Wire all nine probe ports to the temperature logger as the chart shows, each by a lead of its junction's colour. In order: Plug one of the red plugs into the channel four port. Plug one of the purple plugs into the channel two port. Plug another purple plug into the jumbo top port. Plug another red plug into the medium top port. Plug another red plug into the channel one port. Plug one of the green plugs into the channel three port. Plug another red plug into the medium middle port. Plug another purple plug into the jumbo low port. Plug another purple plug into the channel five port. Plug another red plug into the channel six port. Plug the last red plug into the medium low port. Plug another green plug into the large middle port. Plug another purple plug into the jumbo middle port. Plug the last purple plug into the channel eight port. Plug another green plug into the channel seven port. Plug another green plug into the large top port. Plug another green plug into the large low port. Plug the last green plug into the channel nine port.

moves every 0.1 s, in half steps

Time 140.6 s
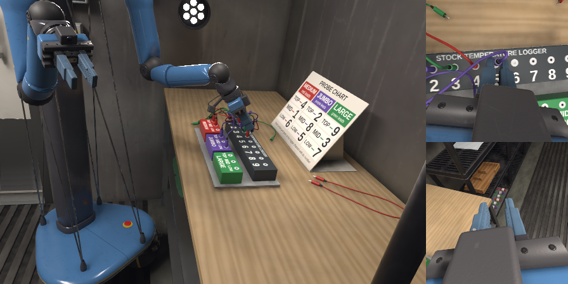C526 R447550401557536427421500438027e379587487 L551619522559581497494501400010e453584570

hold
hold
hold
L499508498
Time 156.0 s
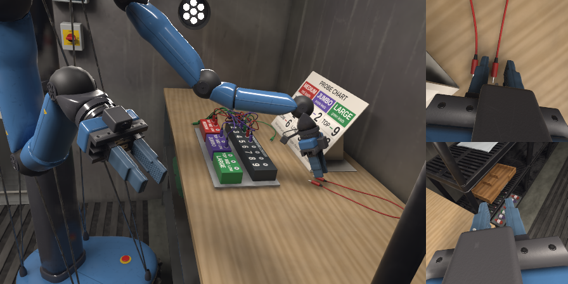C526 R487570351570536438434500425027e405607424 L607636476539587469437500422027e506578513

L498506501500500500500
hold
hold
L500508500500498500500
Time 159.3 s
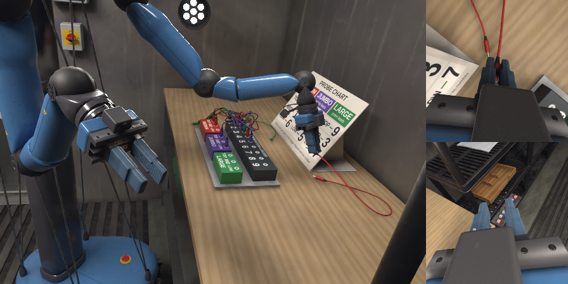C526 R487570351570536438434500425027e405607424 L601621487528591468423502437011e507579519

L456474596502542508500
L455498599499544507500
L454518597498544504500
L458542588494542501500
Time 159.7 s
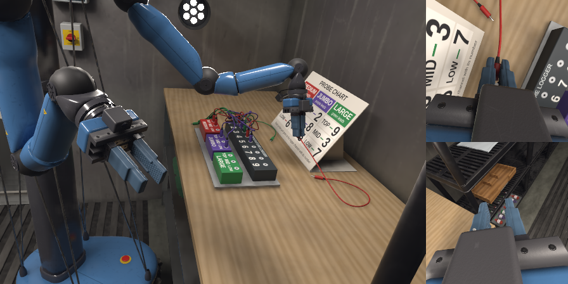C526 R487570351570536438434500425027e405607424 L591618511511592462405499468011e506581531

L464558578491538500500
L472566564491534500500
L480568550492528498500
L488562539494522497500
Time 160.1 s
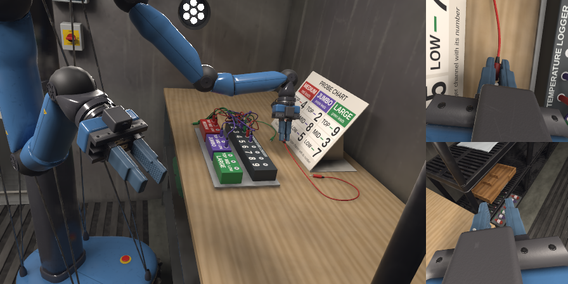C526 R487570352570536438434500425027e405607424 L584632525501589454400497494011e505581539

L493554532495516496500
L494544526496512498500
L497536523496508498500
L499524519499506498500
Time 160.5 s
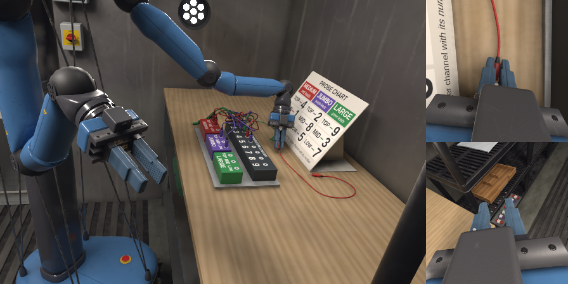C526 R487570351570536438434500425027e405607424 L583642531498587450400500504011e508577543

L500516512499504498510
L501508506500502500503
L499504503503500501500
L499504503520500498500
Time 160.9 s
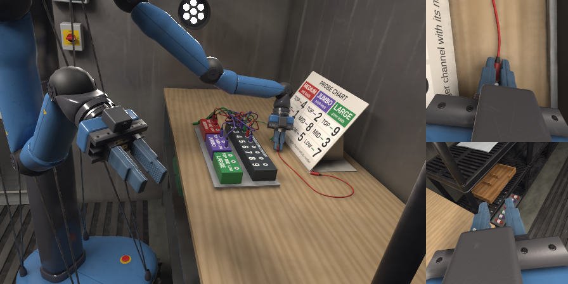C526 R487570351570536438434500425027e405607424 L583645533497587450400500506011e509575544

L499504503537500497500
L499506503543498499500
L501506502545498498500
L499506503545500498500
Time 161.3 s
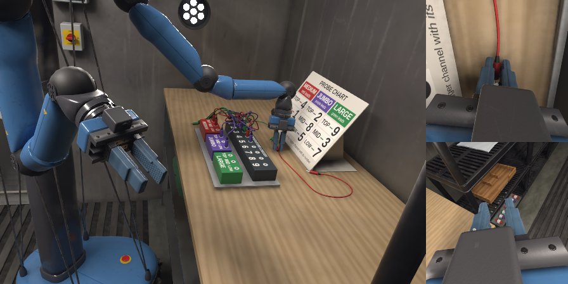C526 R487570351570536438434500425027e405607424 L583646534499598479400500505014e505581536

L499506503545500498500
L500502504545500498500
L500498504545500498500
L499496503545500498500
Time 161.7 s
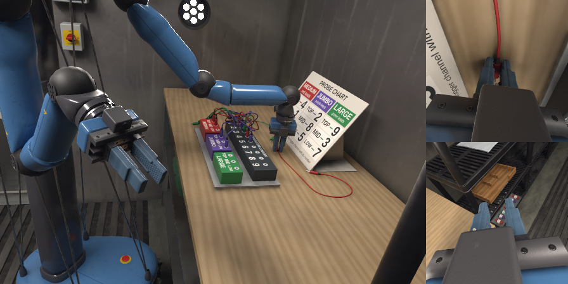C526 R487570351570536438434500425027e405607424 L583646535501599513400500505014e503584528

L499496503543500499500
L499496503543500499500
L499496503545500498500
L501496502545500498500
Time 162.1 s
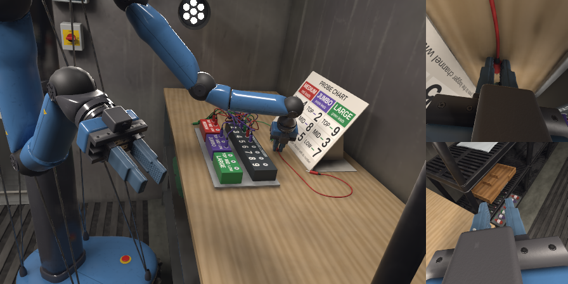C526 R487570351570536438434500425027e405607424 L583645535502591542400500505014e503583520

L501496502543500499500
L499498503543500499500
L499500503540500498486
L501502502525500500500
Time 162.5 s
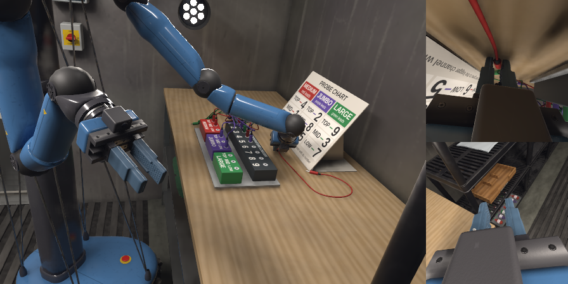C526 R487570351570536438434500425027e405607424 L583644536504572569400500505014e508577512

L499504503509500500500
hold
L499504503
hold
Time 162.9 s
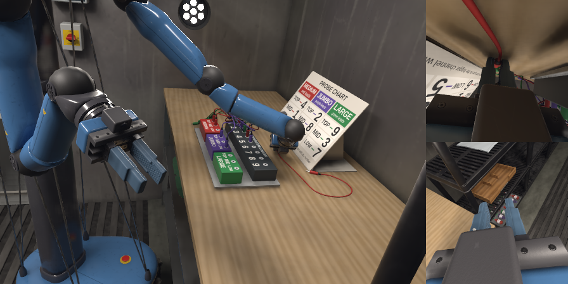C526 R487570351570536438434500425027e405607424 L583644536504566575400500505011e509575511

hold
hold
L500500500500500500500
hold
hold
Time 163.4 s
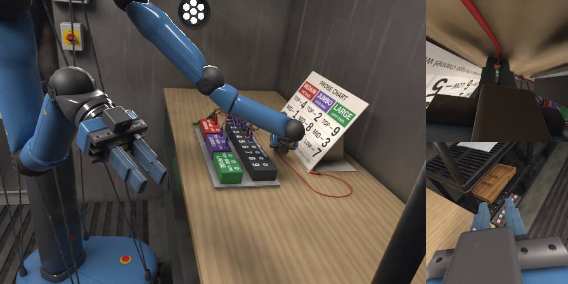C526 R487570351570536438434500425027e405607424 L583644536504566575400500505010e509575510

hold
L500500500500500500517
hold
hold
hold
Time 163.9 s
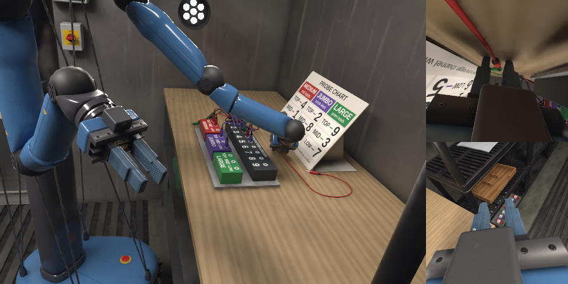C526 R487570351570536438434500425027e405607424 L583644536504566575400500506028e509575510

hold
hold
hold
L501500502498500501500
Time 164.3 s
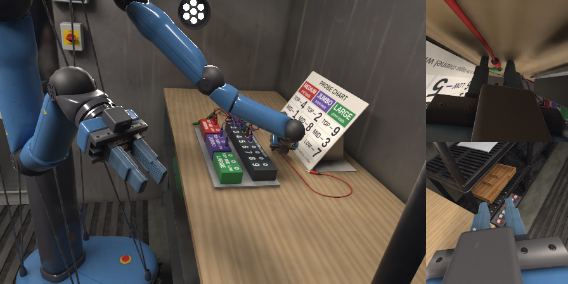C526 R487570351570536438434500425027e405607424 L583644536504566575400500506027e509575510

L499498503
hold
L500500500
hold
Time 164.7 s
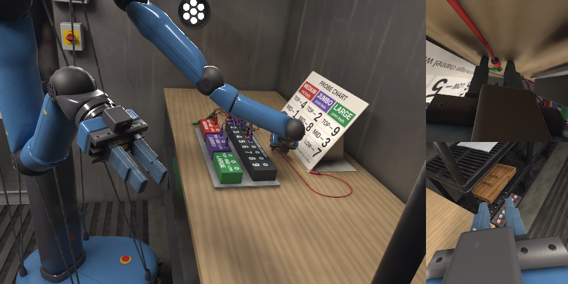C526 R487570352570536438434500425027e405607424 L583644536504566575400500505027e509575511

hold
L501498502493500499500
L503498505487500498500
L500502504490500499500
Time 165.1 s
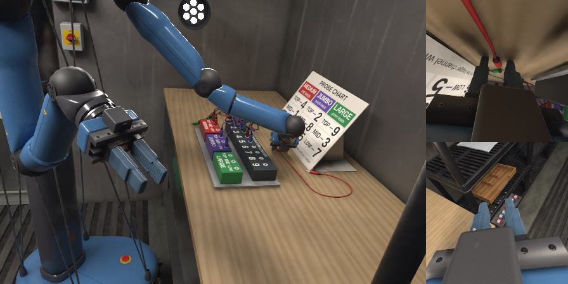C526 R487570351570536438434500425027e405607424 L584643536504571571400501506027e507577512

L499504503
hold
hold
L500500500500500500473
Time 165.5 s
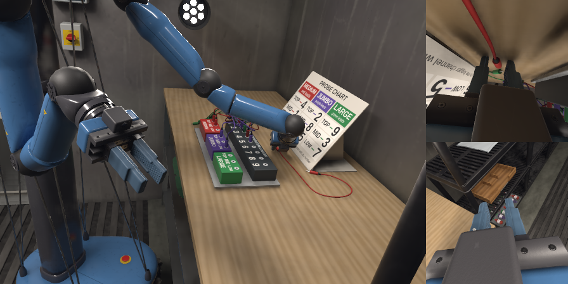C526 R487570351570536438434500425027e405607424 L583644536504571570400501506028e507578513

hold
hold
hold
hold
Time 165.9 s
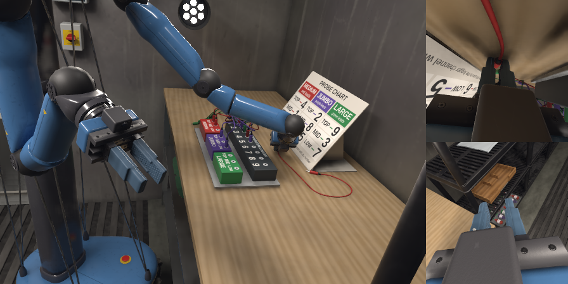C526 R487570351570536438434500425027e405607424 L583644536505571570400501506011e507578513

hold
hold
hold
L498484501
L500468500
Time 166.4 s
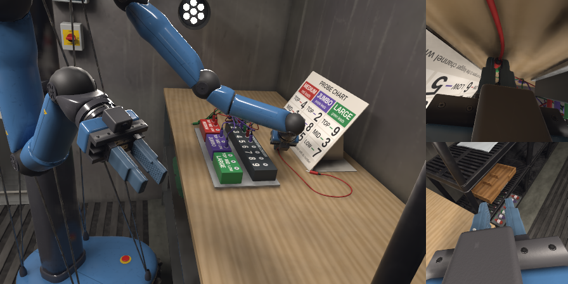C526 R487570351570536438434500425027e405607424 L583642536504571570400500506011e506579513

L500454500499496494500
L499444498497492486500
L496440498493488479500
L495436496489482472500
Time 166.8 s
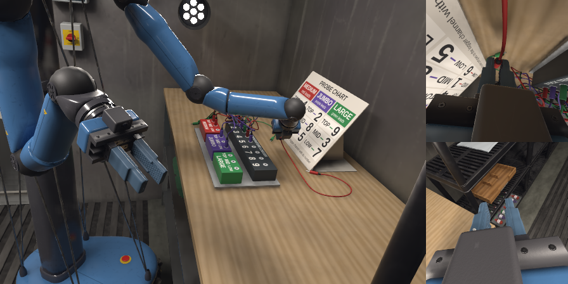C526 R487570351570536438434500425027e405607424 L583629536509574567401513498011e501584514

L494432494486478464500
L496430493485476461500
L492430491481472458500
L489430488477470456500
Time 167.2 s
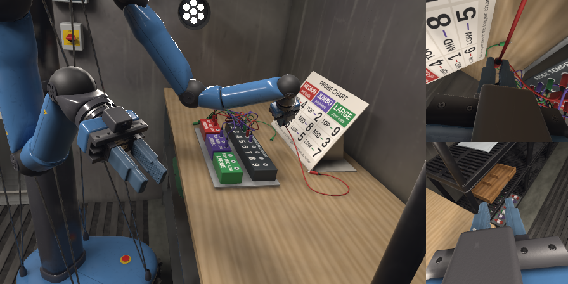C526 R487570351570536438434500425027e405607424 L582614534520578559412541476011e495589516

L488432486474470455500
L484434484473468456500
L477438481470468455500
L473444476468468456500
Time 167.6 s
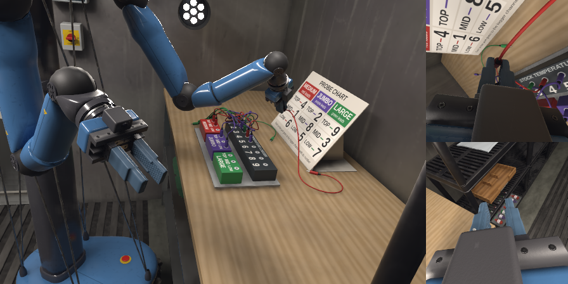C526 R487570351570536438434500425027e405607424 L577600530536580548440559446011e490592517

L465452471465468458500
L456460467463468459500
L449474462461468460500
L445488460459468464500
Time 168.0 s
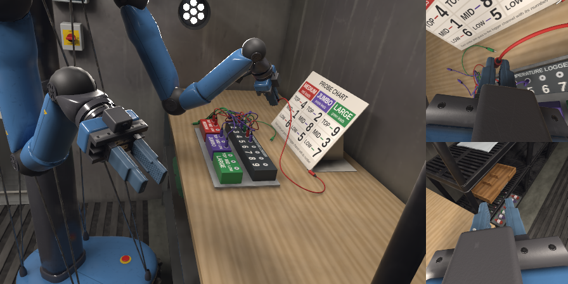C526 R487570351570536438434500425027e405607424 L567592522551579535475552418011e481597518

L444504458458470466500
L445520460458470466500
L452540465457472469500
L463556471456476472500
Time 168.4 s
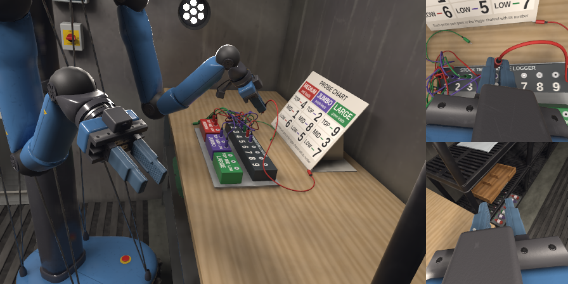C526 R487570351570536438434500425027e405607424 L556598514563574522505525403010e463604521

L477566479461480476500
L486570487469484481500
L494564494476488486500
L498556497483492491500
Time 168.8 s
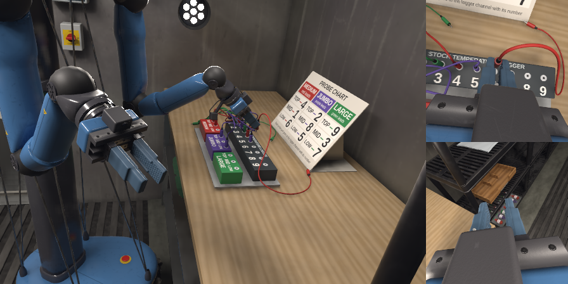C526 R487570352570536438434500425027e405607424 L553612511570570514518502402010e446607527

L499544498
L500534500
L500520500
hold
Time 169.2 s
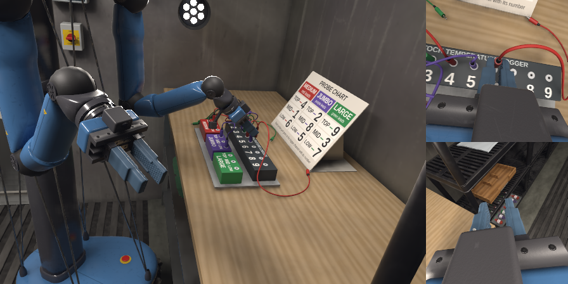C526 R487570351570536438434500425027e405607424 L553619511571569513519500402010e442607528

hold
hold
L500508500
L500516500
L500520500
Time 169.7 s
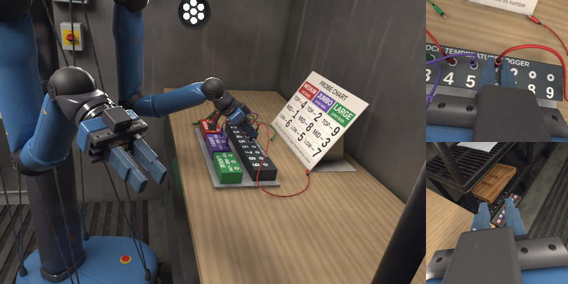C526 R487570351570536438434500425027e405607424 L553621511571569513518500402010e441607529

L500520500
L500518500
L500514500
L500512500
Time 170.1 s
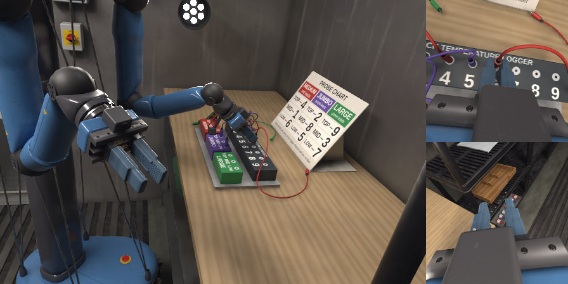C526 R487570351570536438434500425027e405607424 L554624511571569513518500402010e440607529

L497510499
hold
L500502500
hold
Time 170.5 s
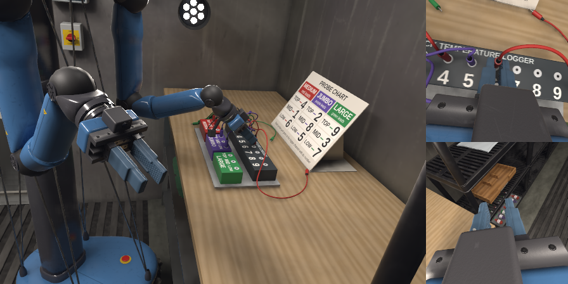C526 R487570351570536438434500425027e405607424 L553626511571569513518500402010e439607529

hold
L498510501
L498518501499500503500
L497526502501500506500
L495532503500500509500
